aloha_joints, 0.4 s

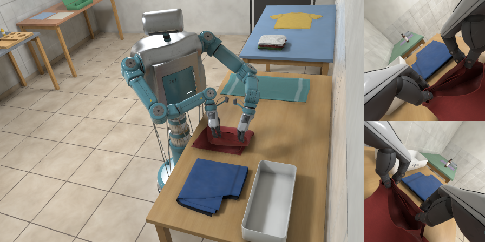R joints 60 2 -79 93 17 -110 118, 463 23 911, 10 14 -98, 76 -65 -2, 0, tips 17 35 125, 22 50 126, 4 47 124. L joints 58 26 -54 77 67 -63 -15, 559 99 909, -8 -4 -100, -62 78 2, 1, tips 17 -36 125, 22 -52 126, 5 -52 124. Torso joints 347. Base. Camera 1578 -668 1971, -74 33 -58, 49 86 -13
[1.009, 0.449, -0.939, 1.342, 1.165, -1.104, -0.254, 0.01, 0.017, -0.036, 0.125, 0.022, -0.052, 0.126, 0.005, -0.052, 0.124, 1.044, 0.034, -1.383, 1.615, 0.303, -1.921, 2.068, 0.00, 0.017, 0.035, 0.125, 0.022, 0.050, 0.126, 0.004, 0.047, 0.124, 0.347, 0.000, 0.000, 0.000]

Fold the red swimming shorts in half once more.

[1.008, 0.345, -0.960, 1.155, 1.148, -1.038, -0.328, 0.00, 0.020, -0.071, 0.108, 0.018, -0.028, 0.114, 0.005, -0.045, 0.120, 0.997, 0.080, -1.392, 1.545, 0.273, -1.802, 2.057, 0.00, 0.019, 0.071, 0.108, 0.018, 0.024, 0.113, 0.005, 0.039, 0.119, 0.347, 0.000, 0.000, 0.000]
